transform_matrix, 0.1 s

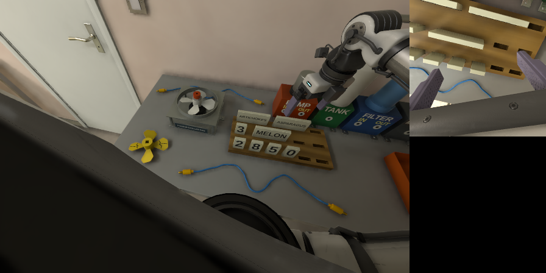R 700 -88 197, 5 6 -100, 65 -76 -1, 110. Base. Camera 235 32 557, 52 26 -81, 44 -90 0
matrix: 0.758 0.651 0.047 0.700 0.649 -0.759 0.057 -0.088 0.073 -0.012 -0.997 0.197; gripper: 0.110
base: 0.000 0.000 0.000

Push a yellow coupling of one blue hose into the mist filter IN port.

matrix: 0.846 0.525 0.096 0.738 0.521 -0.851 0.065 -0.057 0.116 -0.005 -0.993 0.175
